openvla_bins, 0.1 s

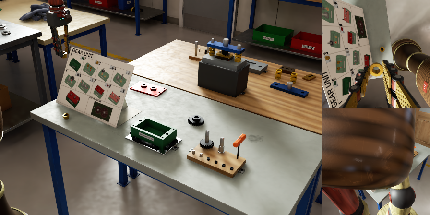R -441 -257 1728, 0 86 50, -68 37 -63, 30. Base. Camera 981, 0 -87 -50

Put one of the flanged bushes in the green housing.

128 128 128 128 128 128 0 126 121 130
